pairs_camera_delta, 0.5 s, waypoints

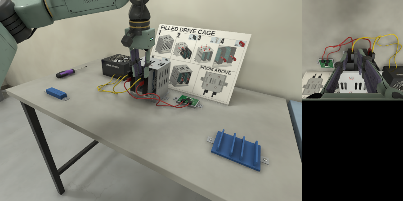R -34 -106 614, 1 82 58, -87 -28 41, 26. Base. Camera 368, 4 -86 -51

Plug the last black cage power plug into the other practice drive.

position x=-29 y=-30 z=-83 rotation rx=+0.0 ry=+0.1 rz=+0.0 grip=+10
